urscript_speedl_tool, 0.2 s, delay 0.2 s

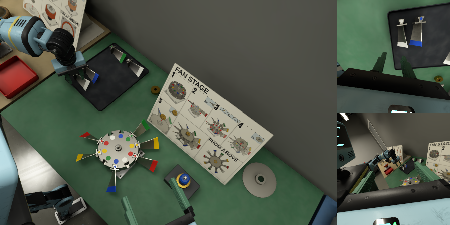R 9 561 81, -44 7 90, 86 31 40, 110. L -308 863 573, 0 100 -1, 88 0 48, 40. Base. Camera 1828, 8 89 45, 100 -9 0

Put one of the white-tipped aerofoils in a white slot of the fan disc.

speedl(in_tool([0.000, 0.000, 0.000, 0.00, 0.00, 0.00]), a=5) # right
rq_move(0) # right
speedl(in_tool([0.097, 0.040, 0.098, 0.02, 0.02, -0.58]), a=5) # left
rq_move(161) # left
set_base([0.000, 0.000, 0.00])
